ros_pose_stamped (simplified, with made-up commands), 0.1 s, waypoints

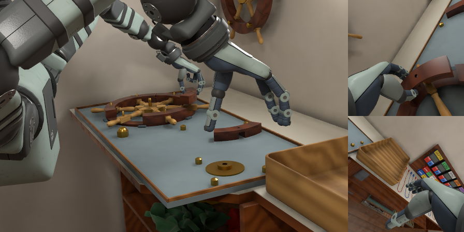R 441 -409 241, 0 1 -100, 100 7 0, 81, tips 13 -10 103, 18 89 104, 3 90 105, -11 90 102. L 515 509 75, -2 -7 -100, -100 6 1, 28, tips 13 -18 104, 21 -58 105, 5 -59 105, -9 -35 47. Base. Camera 267 -1051 438, 11 96 -27, 99 -14 -7
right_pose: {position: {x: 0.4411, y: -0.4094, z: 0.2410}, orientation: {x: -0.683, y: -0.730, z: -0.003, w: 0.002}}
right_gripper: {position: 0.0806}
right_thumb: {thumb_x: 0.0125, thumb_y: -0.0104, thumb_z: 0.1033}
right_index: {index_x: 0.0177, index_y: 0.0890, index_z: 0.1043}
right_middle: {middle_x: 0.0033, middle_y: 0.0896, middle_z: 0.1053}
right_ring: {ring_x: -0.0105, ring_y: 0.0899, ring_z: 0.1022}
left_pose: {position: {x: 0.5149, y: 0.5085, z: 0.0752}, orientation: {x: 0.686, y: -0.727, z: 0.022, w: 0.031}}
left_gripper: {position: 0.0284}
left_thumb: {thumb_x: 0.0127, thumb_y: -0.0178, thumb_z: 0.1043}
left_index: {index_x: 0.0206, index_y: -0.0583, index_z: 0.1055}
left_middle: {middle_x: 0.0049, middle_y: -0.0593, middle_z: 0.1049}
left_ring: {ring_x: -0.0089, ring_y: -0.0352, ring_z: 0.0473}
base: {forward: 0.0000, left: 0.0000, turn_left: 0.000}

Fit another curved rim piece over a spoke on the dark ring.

right_pose: {position: {x: 0.4412, y: -0.4103, z: 0.2407}, orientation: {x: -0.683, y: -0.730, z: -0.003, w: 0.002}}
left_pose: {position: {x: 0.5155, y: 0.5081, z: 0.0736}, orientation: {x: 0.686, y: -0.727, z: 0.022, w: 0.031}}
left_gripper: {position: 0.0146}
left_thumb: {thumb_x: 0.0146, thumb_y: -0.0376, thumb_z: 0.0988}
left_index: {index_x: 0.0191, index_y: -0.0479, index_z: 0.1027}
left_middle: {middle_x: 0.0052, middle_y: -0.0495, middle_z: 0.1013}
left_ring: {ring_x: -0.0089, ring_y: -0.0353, ring_z: 0.0472}
base: {forward: 0.0003, left: 0.0000, turn_left: 0.000}
